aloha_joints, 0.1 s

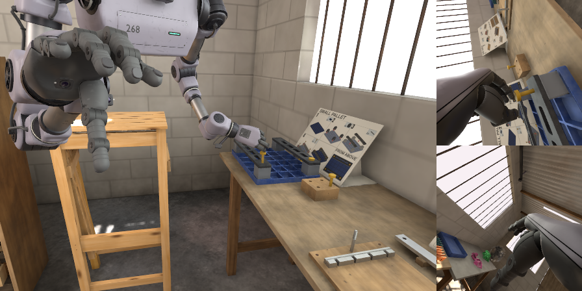R joints -15 10 136 0 -29 0, 485 -288 425, 83 -6 -56, 56 16 81, 96, tips 15 -12 123, 26 105 124, 5 106 125, -16 106 122, -40 102 103. L joints -59 16 105 -85 -50 59, 124 454 151, 0 87 -49, -100 -1 -2, 21, tips 15 -29 124, 22 -64 125, 5 -65 125, -11 -40 66, -27 -38 60. Torso joints 643. Base. Camera 722 -386 482, -68 67 -31, 69 72 3
[-1.022, 0.275, 1.841, -1.492, -0.868, 1.023, 0.22, 0.015, -0.029, 0.124, 0.022, -0.064, 0.125, 0.005, -0.065, 0.125, -0.011, -0.040, 0.066, -0.027, -0.038, 0.060, -0.255, 0.174, 2.371, 0.004, -0.500, 0.000, 1.00, 0.015, -0.012, 0.123, 0.026, 0.105, 0.124, 0.005, 0.106, 0.125, -0.016, 0.106, 0.122, -0.040, 0.102, 0.103, 0.643, 0.000, 0.000, 0.000]

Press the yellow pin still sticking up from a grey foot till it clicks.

[-0.976, 0.253, 1.750, -1.546, -0.850, 1.077, 0.23, 0.015, -0.029, 0.124, 0.022, -0.065, 0.125, 0.005, -0.066, 0.125, -0.012, -0.040, 0.065, -0.027, -0.038, 0.059, -0.257, 0.181, 2.371, -0.002, -0.498, 0.010, 1.00, 0.015, -0.012, 0.123, 0.026, 0.105, 0.124, 0.005, 0.106, 0.125, -0.016, 0.106, 0.122, -0.040, 0.102, 0.103, 0.643, 0.000, 0.000, 0.000]
